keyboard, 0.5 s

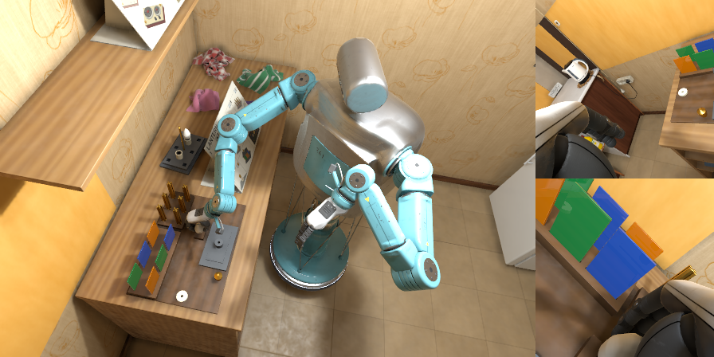R -191 1209 602, 0 100 0, -99 0 13, 27, tips 15 25 124, 23 67 125, 6 67 125. L 193 884 444, 0 100 0, 77 0 64, 96, tips 15 12 123, 21 -106 124, 4 -106 125. Base. Camera 1271, 5 82 58, 100 -7 0

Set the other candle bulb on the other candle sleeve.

R> a7 r77 w18 q9 x15 thumb 0 5 -2 index 0 -3 -1 middle 0 -2 -1
